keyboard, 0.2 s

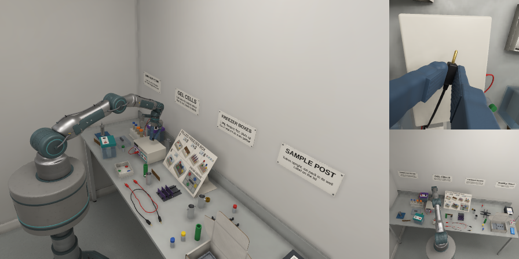R -247 904 1583, -13 98 -15, -91 -17 -37, 11. Base. Camera 1920, 4 45 89, 100 -8 0

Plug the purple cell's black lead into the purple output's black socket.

> a1 r1 q1 x11
